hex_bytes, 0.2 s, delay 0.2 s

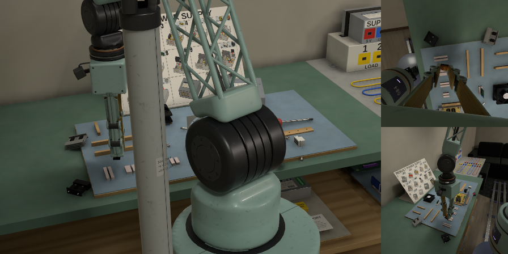R -210 727 1318, -1 100 -1, -2 1 100, 27. Base. Camera 816, -2 46 89, 100 3 0

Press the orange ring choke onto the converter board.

70E9027827FD808B10E66800800800
